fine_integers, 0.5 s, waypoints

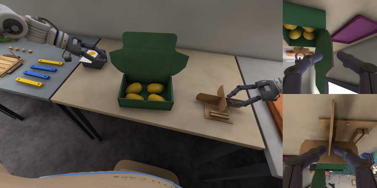R 510 -311 62, 1 67 -74, -100 1 0, 13, tips 0 -15 146, 0 14 147. L 519 288 182, 37 -70 -61, 88 47 0, 26, tips 0 21 146, 0 -21 147. Base. Head 13 52. Camera 100 17 526, 59 14 -80, 22 -97 0
50994,-31087,6185,-17807,18043,6842,1307,0,-1541,14555,0,1426,14661,51872,28801,18242,11780,19687,-5791,2589,0,2125,14602,0,-2124,14652,0,0,0,2249,9161

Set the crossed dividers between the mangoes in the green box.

51012,-30553,5461,-17794,18040,6829,20,0,-790,14579,0,512,14669,51840,28795,18268,11782,19686,-5787,2601,0,2151,14609,0,-2146,14683,-4,-9,3,2241,9161
